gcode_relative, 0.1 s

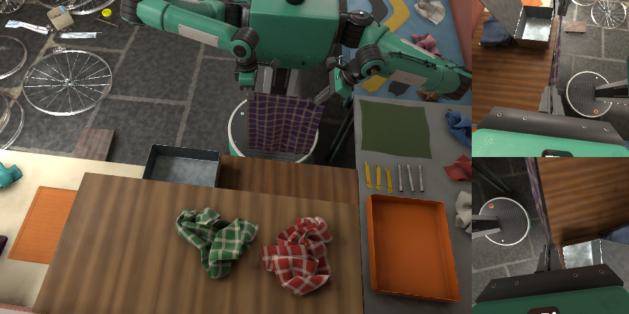R 445 -117 375, 14 15 -98, 99 -1 13, 2. L 443 109 385, 12 -54 -83, -99 0 -14, 2. Base. Camera 1162 -67 1277, -46 -7 -88, -13 99 -1

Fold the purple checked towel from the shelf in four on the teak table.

T1 G91 G1 X0.0 Y0.0 Z0.0 A0.0 B0.0 C0.0 S0.0
T2 G91 G1 X0.0 Y0.0 Z0.0 A0.0 B0.0 C0.0 S3.0
